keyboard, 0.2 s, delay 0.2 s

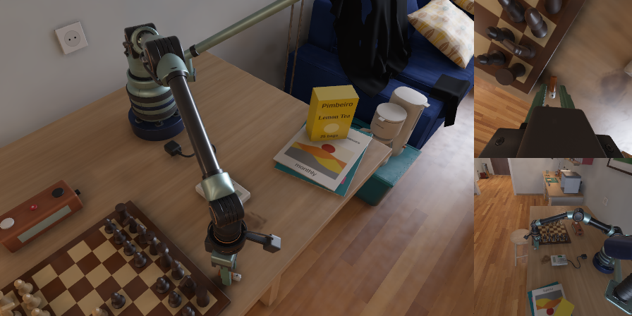R -22 687 311, 0 100 1, 29 -1 96, 26. Camera 710, -1 73 68, 100 1 0

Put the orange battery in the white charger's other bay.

> f1
